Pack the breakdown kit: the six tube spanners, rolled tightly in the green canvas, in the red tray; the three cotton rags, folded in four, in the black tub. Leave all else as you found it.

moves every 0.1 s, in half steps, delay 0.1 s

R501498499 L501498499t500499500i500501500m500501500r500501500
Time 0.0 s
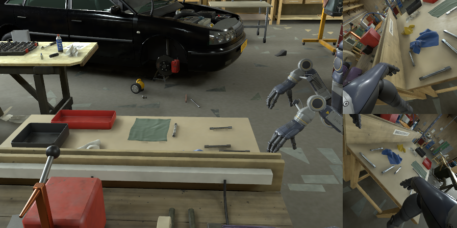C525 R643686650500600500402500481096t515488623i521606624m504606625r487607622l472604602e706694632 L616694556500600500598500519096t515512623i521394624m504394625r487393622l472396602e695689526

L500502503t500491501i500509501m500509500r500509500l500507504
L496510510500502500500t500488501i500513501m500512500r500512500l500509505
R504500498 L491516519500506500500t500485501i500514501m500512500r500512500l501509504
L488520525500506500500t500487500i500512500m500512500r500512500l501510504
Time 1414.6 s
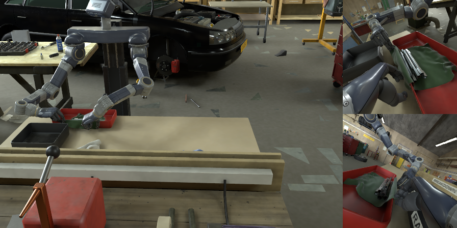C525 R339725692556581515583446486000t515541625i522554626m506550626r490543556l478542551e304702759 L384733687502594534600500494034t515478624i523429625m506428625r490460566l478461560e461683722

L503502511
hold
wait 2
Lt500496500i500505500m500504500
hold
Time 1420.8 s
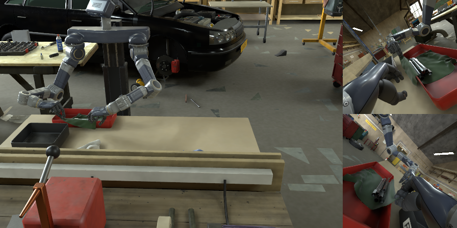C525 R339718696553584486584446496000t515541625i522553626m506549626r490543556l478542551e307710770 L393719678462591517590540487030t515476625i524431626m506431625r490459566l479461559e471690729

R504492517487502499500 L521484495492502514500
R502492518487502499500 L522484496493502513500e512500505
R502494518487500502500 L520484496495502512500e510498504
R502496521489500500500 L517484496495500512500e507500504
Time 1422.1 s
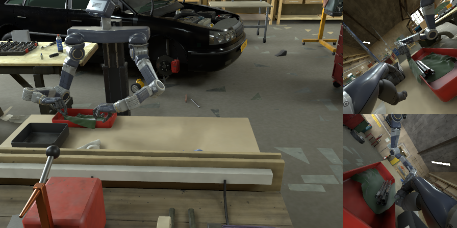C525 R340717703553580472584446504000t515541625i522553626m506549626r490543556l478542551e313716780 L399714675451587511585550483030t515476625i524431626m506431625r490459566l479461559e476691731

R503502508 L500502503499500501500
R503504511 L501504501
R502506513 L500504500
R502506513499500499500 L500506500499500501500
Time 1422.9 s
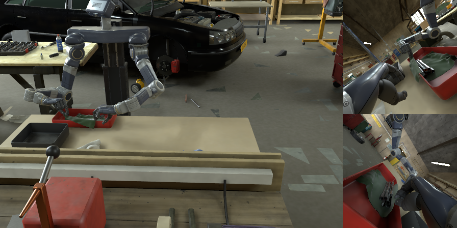C525 R341720707553580471584445504000t515541625i522553626m506549626r490543556l478542551e317718783 L399716675449585511584552482030t515476625i524431626m506431625r490459566l479461559e474691731

R502510510 L498508496503504503500
R502508510 L498508496503504503500
R502506510 L498508496501504501500
R502504507 L499506499501504501500
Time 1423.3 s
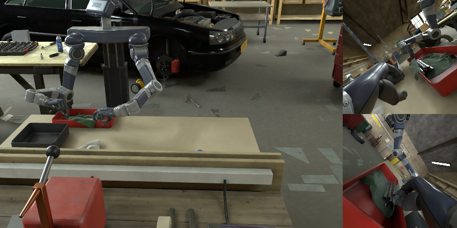C525 R342722709553580472584445504000t515541625i522553626m506549626r490543556l478542551e319719784 L398719673448584515582554481030t515476625i524431626m506431625r490459566l479461559e471690729

R502504504 L500504500
R502502504
hold
hold
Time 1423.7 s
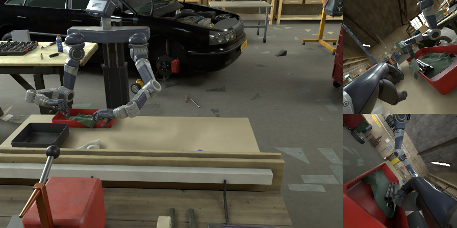C525 R342723709553580472584445504000t515541625i522553626m506549626r490543556l478542551e319719785 L398719673448584515582554480030t515476625i524431626m506431625r490459566l479461559e470690728

hold
L500502506503500500500
L498508511508498500500
L495512517514496499500
L495512520515494498500
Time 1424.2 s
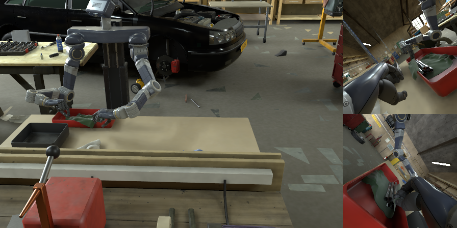C525 R342723709553580472584445504000t515541625i522553626m506549626r490543556l478542551e319719785 L397721675448583520582555485030t515476625i524431626m506431625r490459566l479461559e470691729

L495512520515494498500
L495512517513496498500
L495508514510498498500
L498506511507498498500
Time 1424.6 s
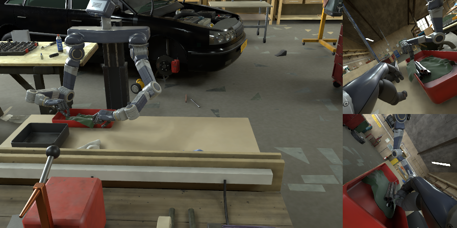C525 R342723709553580472584445504000t515541625i522553626m506549626r490543556l478542551e319719785 L396723679449582526583555493030t515476625i524431626m506431625r490459566l479461559e470694731

hold
hold
hold
L497498503504498501500t500507500i500492500m500493500
L495496506507494504500t500508500i500491500m500492500
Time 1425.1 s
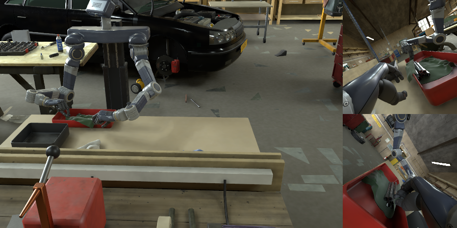C525 R342723709553580472584445504000t515541625i522553626m506549626r490543556l478542551e319719785 L396724679449581527584555495030t515476625i524431626m506430625r490459566l479461559e470694732

L490496507509492505500m500493500
L489496509509490505500
L489496509510490507500
L489496509510490507500
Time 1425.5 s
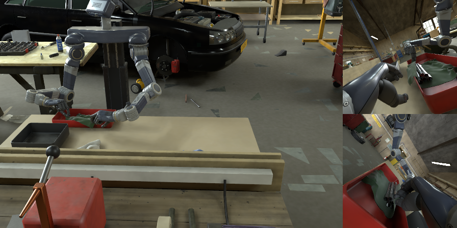C525 R342723709553580472584445504000t515541625i522553626m506549626r490543556l478542551e319719785 L394723680444577529582558504046t515483625i524422626m506422626r490459566l479461559e470697735

L489496509510490507500e505512513
L489498509510490507500
L489498509510490507500
L489498512509492505500
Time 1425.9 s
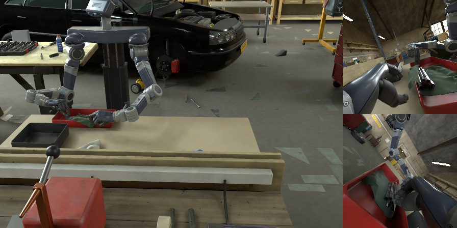C525 R342723709553580472584445504000t515541625i522553626m506549626r490543556l478542551e319719785 L391723682438572531578561515046t515484625i524422626m506422626r490459566l479460559e471701738

L491500513
L491504513
L491506513
L492504514
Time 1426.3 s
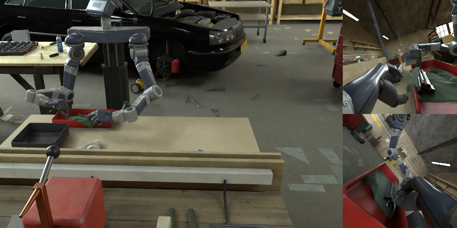C525 R342723709553580472584445504000t515541625i522553626m506549626r490543556l478542551e319719785 L388723685436570532577562519046t515484625i524422626m506422626r490459566l479460559e471703740

L492504514
L491504513
L491504510
L490506507
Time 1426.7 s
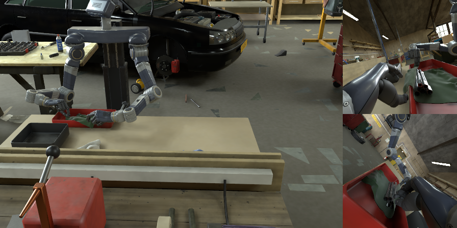C525 R342723709553580472584445504000t515541625i522553626m506549626r490543556l478542551e319719785 L386724687436570532576562519046t515484625i524422626m506422626r490459566l479461559e470704742

L489508506
L487508505
L486508503
L486506503
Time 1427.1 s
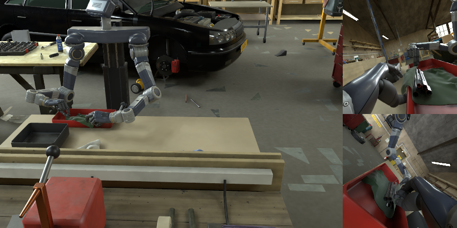C525 R342723709553580472584445504000t515541625i522553626m506549626r490543556l478542551e319719785 L384726688436570532577562519046t515484625i524422626m506422626r490459566l479461559e469705742

L487504502
L489504500
L493498499
L496490496
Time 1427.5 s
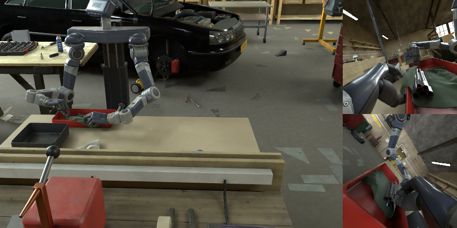C525 R342723709553580472584445504000t515541625i522553626m506549626r490543556l478542551e319719785 L381727687436570532577562519046t515484625i524422626m506422626r490459566l479460559e467705741

L497486494
L500484494
L503484494
L503484494
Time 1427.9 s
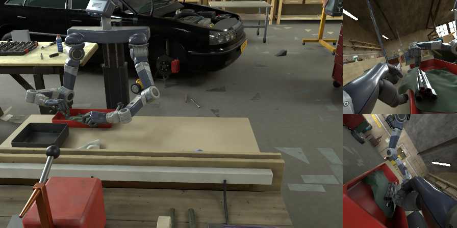C525 R342723709553580472584445504000t515541625i522553626m506549626r490543556l478542551e319719785 L380725686436570532577562519046t515484625i524422626m506422626r490459566l479461559e467704740

L503486494
L504486496
L504486496e505490491
L505488494e507488490
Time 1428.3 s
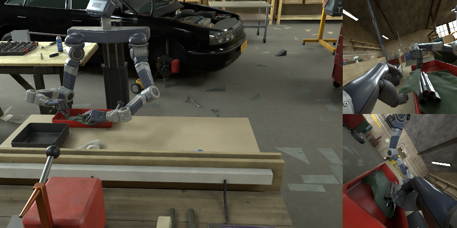C525 R342723709553580472584445504000t515541625i522553626m506549626r490543556l478542551e319719785 L381722684436570532577562519046t515484625i524422626m506422626r490459566l479461559e467702738

L504490496
L503494500
hold
L501498501
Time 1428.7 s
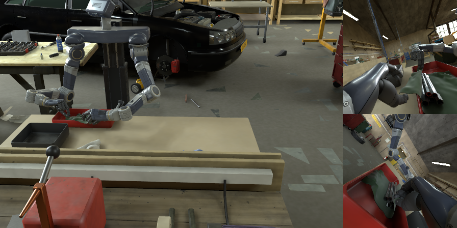C525 R342723709553580472584445504000t515541625i522553626m506549626r490543556l478542551e319719785 L381720683436570532577562519046t515484625i524422626m506422626r490459566l479461559e468701737

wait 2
L503500503499500499500t500494500i499505500m500505500
L504502504494498497500
L504502504493498496500t500494500i500506500m500505500
L503502503493500496500t500495500i500506500m500505500
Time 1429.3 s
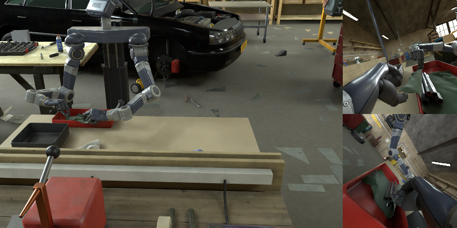C525 R342723709553580472584445504000t515541625i522553626m506549626r490543556l478542551e319719785 L382721683437572529577561517037t515479625i523426626m506426625r490459566l479461559e469702738

L502502504494500497500t500495500i500506500m500505500
L502502504494500497500t500495500i500506500m500505500
L503502503494500497500t500495500i500506500m500505500
L503502503494500497500t500495500i500506500m500505500
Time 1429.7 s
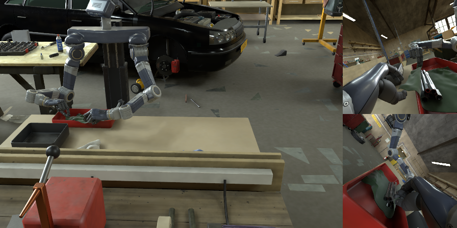C525 R342723709553580472584445504000t515541625i522553626m506549626r490543556l478542551e319719785 L382722683439575526579560514023t515472625i524435626m506433626r490459566l479461559e470702739

L504502504494500497500t500495500i500506500m500506500
L504502504494500497500t500495500i500506500m500506500
L504502504494500497500t500494500i500506500m500506500
L504502504493500499500t500494500i500506500m500506500
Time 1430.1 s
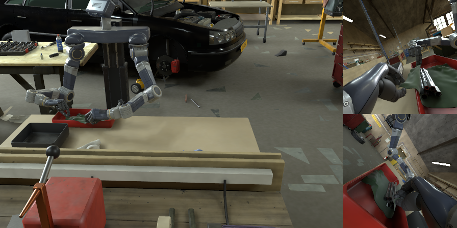C525 R342723709553580472584445504000t515541625i522553626m506549626r490543556l478542551e319719785 L383722683440577523580559512011t515467625i524441626m506440626r490459566l479461559e470702739

L504502504491500498500t500494500i500507500m500506500
L506502505493500496500t500494499i500507499m500506499
L507502504494500497500t500494499i500508498m500506499
L506500503496500499500t500494500m500506500
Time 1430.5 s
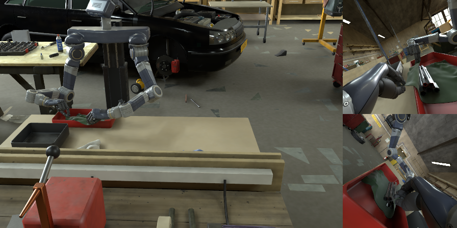C525 R342723709553580472584445504000t515541625i522553626m506549626r490543556l478542551e319719785 L384723684442579519581558509000t515461625i524449626m506447625r490459566l479461559e472703741

L503500503496500499500t500494500
Lt500493498i498503499m500503498
Lt501481493i496509497m499509495r500500498l500500499
Lt502472488i495513494m498514492r500500497l500500497
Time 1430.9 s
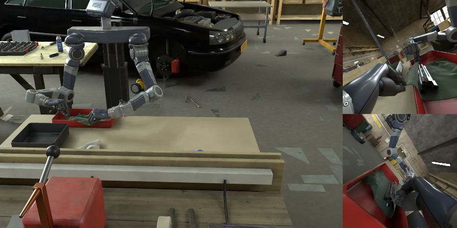C525 R342723709553580472584445504000t515541625i522553626m506549626r490543556l478542551e319719785 L385723684442580517582557508000t515460626i525450626m507448627r490459566l479461559e472703741

Lt503470487i495515494m498515492
Lr500500497l501500498
Lr500500497l501499498
Ll501499498
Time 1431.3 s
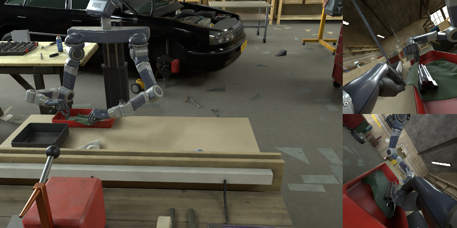C525 R342723709553580472584445504000t515541625i522553626m506549626r490543556l478542551e319719785 L384723684442580517581557508000t514459625i522450625m507449626r490459562l479460556e472703741

Li497515493r500500497l500500498
Ll500500498
Lr500499497l500500498
Li494513494l500499498
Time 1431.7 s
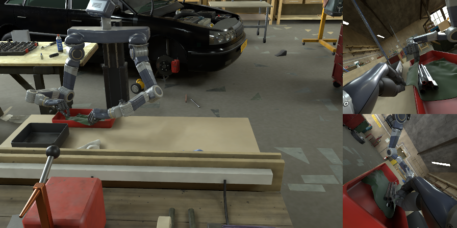C525 R342723709553580472584445504000t515541625i522553626m506549626r490543556l478542551e319719785 L384723684442580517581557508000t515459625i526452625m507449626r490459558l479460553e472703741

Lr500499498
Lr500499499l500499499
Ll500499499
Lr499499499
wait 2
L502496504497500500500
R500496500 L502490507493498499500r500499500
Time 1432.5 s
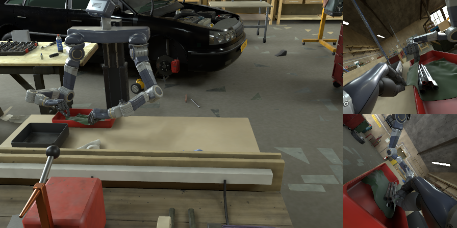C525 R342723709553580472584445504000t515541625i522553626m506549626r490543556l478542551e319719785 L385723684442580515582557507000t515459625i526452625m507449626r489458556l478458551e472703741

R500494500500502500500 L503486508487498499500
R500494500 L505482510483498498500
R500494497 L505480513481498496500
R500492497 L503482514481498496500
